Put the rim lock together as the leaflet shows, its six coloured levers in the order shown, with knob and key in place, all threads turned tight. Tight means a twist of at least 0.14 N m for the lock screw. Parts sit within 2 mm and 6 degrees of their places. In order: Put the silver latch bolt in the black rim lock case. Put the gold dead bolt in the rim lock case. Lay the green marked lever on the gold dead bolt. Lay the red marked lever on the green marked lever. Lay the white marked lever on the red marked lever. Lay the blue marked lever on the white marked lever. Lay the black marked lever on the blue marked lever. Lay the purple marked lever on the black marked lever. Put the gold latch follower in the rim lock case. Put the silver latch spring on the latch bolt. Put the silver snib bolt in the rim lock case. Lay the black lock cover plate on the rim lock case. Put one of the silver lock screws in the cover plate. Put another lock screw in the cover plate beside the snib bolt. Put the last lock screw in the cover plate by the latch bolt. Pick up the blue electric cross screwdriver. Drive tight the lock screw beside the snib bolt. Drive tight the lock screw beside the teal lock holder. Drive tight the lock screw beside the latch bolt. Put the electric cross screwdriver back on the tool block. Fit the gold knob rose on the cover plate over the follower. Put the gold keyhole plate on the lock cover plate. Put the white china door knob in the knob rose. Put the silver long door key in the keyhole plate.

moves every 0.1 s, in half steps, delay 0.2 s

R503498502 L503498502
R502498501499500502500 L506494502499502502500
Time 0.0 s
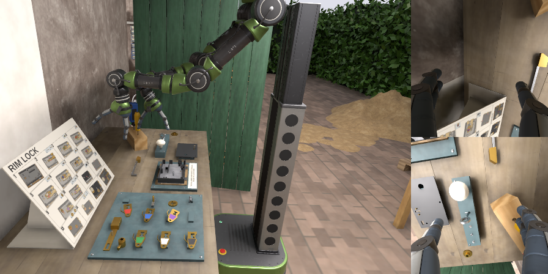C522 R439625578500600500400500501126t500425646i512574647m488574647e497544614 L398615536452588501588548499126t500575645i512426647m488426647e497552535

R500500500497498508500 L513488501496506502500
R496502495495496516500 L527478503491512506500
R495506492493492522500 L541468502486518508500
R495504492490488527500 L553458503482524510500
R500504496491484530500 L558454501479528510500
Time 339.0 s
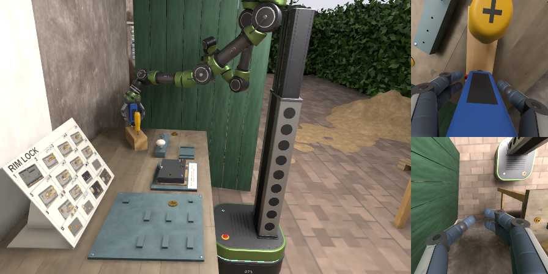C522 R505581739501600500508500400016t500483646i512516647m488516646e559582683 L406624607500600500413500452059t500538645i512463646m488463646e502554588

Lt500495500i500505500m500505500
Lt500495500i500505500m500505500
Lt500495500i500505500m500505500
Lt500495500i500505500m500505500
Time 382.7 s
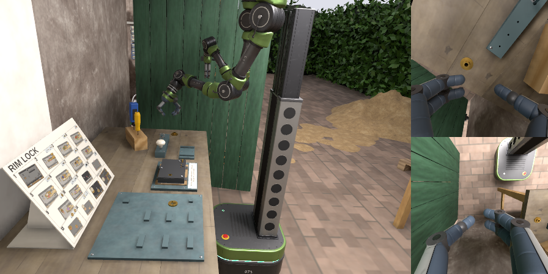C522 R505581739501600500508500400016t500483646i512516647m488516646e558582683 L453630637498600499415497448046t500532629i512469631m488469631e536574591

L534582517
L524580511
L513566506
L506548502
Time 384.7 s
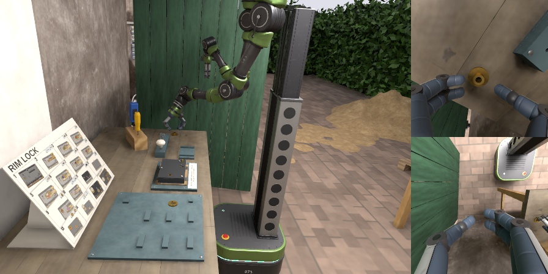C522 R505581739501600500508500400016t500483646i512516647m488516646e558582683 L459652641498600499415497447046t500532629i512469631m488469631e537574594

L502534497500498500500
L502532497
L502524497
L501514498
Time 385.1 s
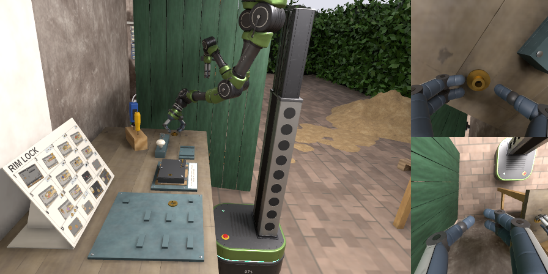C522 R505581739501600500508500400016t500483646i512516647m488516646e558582683 L459657641498600499415497447046t500532629i512469631m488469631e535573595

hold
hold
hold
hold
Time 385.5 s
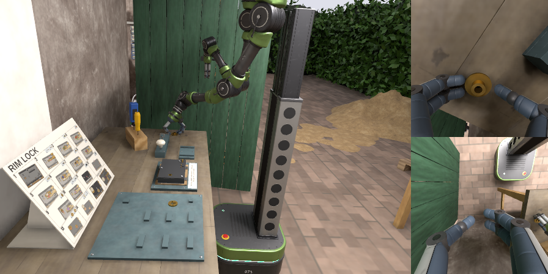C522 R505581739501600500508500400016t500483646i512516647m488516646e558582683 L459659641498600499416498446045t500532629i512470630m488469630e535572596

Lt500495500i500505500m500505500
hold
Lt500495500
L504502498t500495500i500505500m500505500
Lt500495500i500505500m500505500
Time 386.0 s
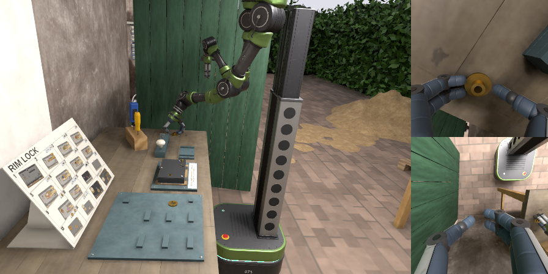C522 R505581739501600500508500400016t500483646i512516647m488516646e558582683 L459659641498600499416497446038t500529629i512473630m488473630e534572596

Lt500495500
Lt500499500i500500501m500500501
Lt500498499i500501499m500501499
Lt500496498i500502499m500502499
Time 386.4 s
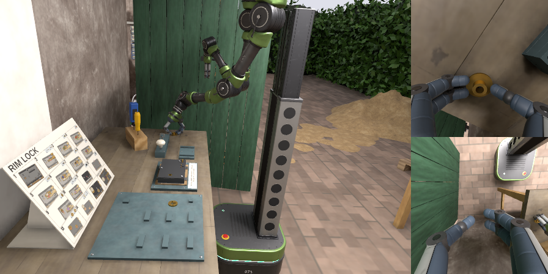C522 R505581739501600500508500400016t500483646i512516647m488516646e558582683 L459659641497600499416497446032t500525629i512476630m488476631e535572596

Lt500497499
L504502498t500496499i500503499m500503499
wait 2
L504498498m500503499
L504494498
L504486498i500503499
L504476498
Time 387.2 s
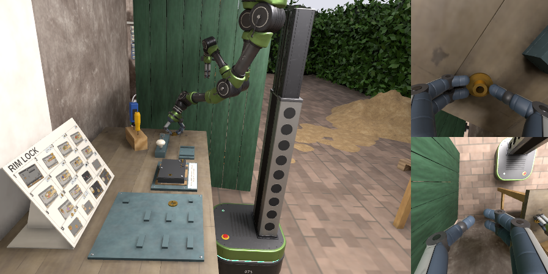C522 R505581739501600500508500400016t500483646i512516647m488516646e558582683 L459659641497600499416497446030t500524629i512477630m488477630e535572596

L502470497
L501466498
L501466498
L501464498
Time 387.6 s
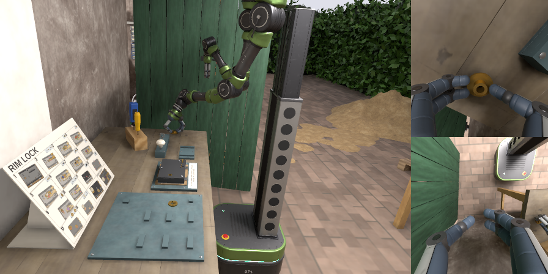C522 R505581739501600500508500400016t500483646i512516647m488516646e558582683 L459655641498600499416498446030t500524629i512477630m488477630e536573594

L501466498
L503466495
L502464482t500496498
L503462462500496500500
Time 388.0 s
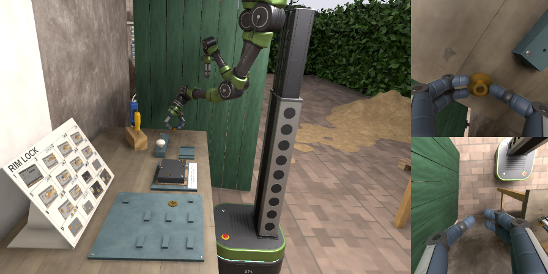C522 R505581739501600500508500400016t500483646i512516647m488516646e558582683 L459649641498600499416497446030t500524629i512477630m488477630e537574593

L503460433500492500500
L506460406500490500500
L506456387500488500500
L507456378500488500500
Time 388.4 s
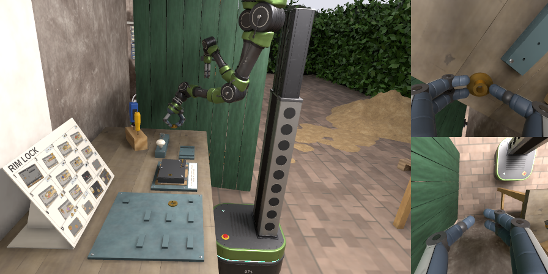C522 R505581739501600500508500400016t500483646i512516647m488516646e558582683 L460643631498600499418498443030t500524629i512477630m488477630e542577587

L507456374500486500500
L507456374498486499500
L507456374498486499500
L506454376498486499500
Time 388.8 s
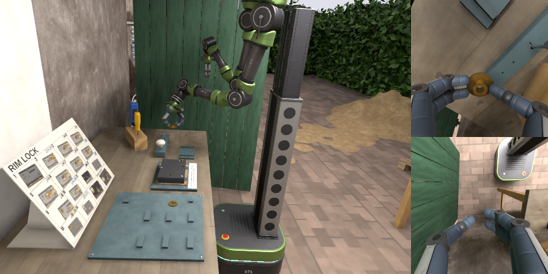C522 R505581739501600500508500400016t500483646i512516647m488516646e558582683 L460635610498600499422498437030t500524629i512477630m488477630e549581577

L505456375497486501500
L505456375497486501500
L507458374498486499500
L507462374498488499500
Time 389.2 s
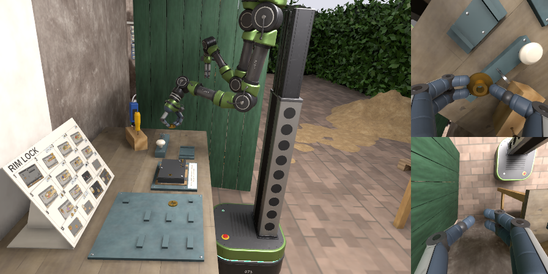C522 R505581739501600500508500400016t500483646i512516647m488516646e558582683 L461627589498600499428498431030t500524629i512477630m488477630e555582571

L506478376500488500500
L506494376499486502500
L507514374497486501500
L506524373497486501500
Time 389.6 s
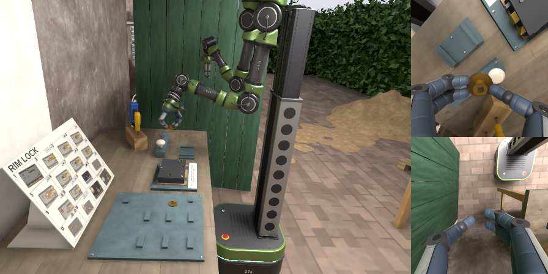C522 R505581739501600500508500400016t500483646i512516647m488516646e558582683 L462623567499600499433498426030t500524629i512477630m488477630e558583568

L506532373498486499500
L506534373498486499500
L507536374498486499500
L508536372497486501500
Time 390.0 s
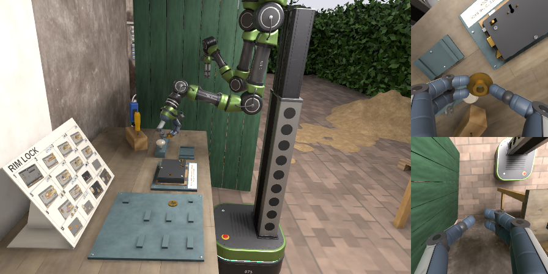C522 R505581739501600500508500400016t500483646i512516647m488516646e558582683 L462628546499600498440498420030t500524629i512477630m488477630e559583566

L507536374499486502500
L506534373499486502500
L506534373497486501500
L506536376497488501500
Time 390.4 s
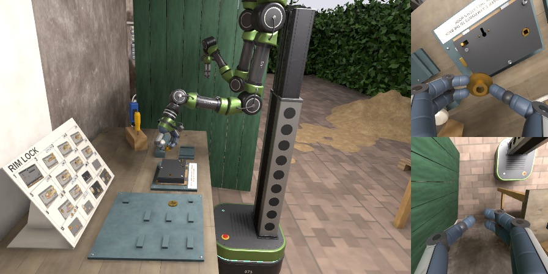C522 R505581739501600500508500400016t500483646i512516647m488516646e558582683 L463635524500600498446498416030t500524629i512477630m488477630e556582563

L507536390497488501500
L505536411497490501500
L504530443
L502522468
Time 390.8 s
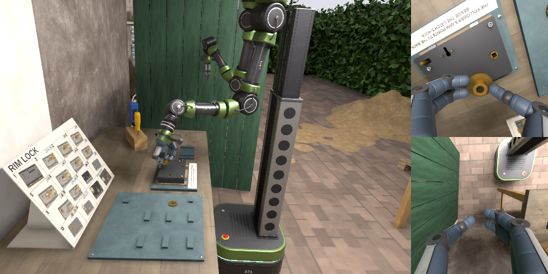C522 R505581738501600500508500400016t500483646i512516647m488516646e558582683 L464641504500600498453498412030t500524629i512477630m488477630e550581558

L503512488
L502504497500500500500
hold
hold
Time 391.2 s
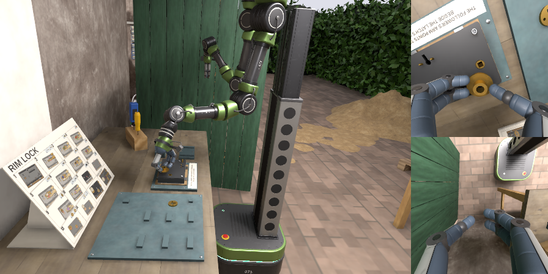C522 R505581738501600500508500400016t500483646i512516647m488516646e558582683 L464644500500600497454497411030t500524629i512477630m488477630e549581557

hold
hold
hold
L502498501
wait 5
L502498501
hold
hold
L507500500
L511500498
L519500493499500502500
L524500489
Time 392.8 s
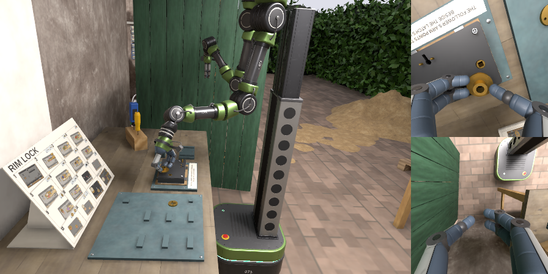C522 R505581738501600500508500400016t500483646i512516647m488516646e558582683 L464645500500600497454497411030t500524629i512477630m488477630e549581557

L530504486
L532506487499498502500
L526506488
L520508491
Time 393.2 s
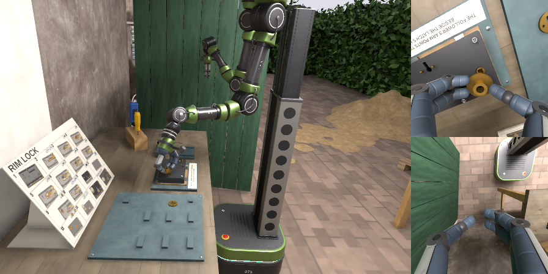C522 R505581738501600500508500400016t500483646i512516647m488516646e558582683 L468645498499600497454497411030t500524629i512477630m488477630e552582558

L510508495
L507510497
L503506499
L503504499
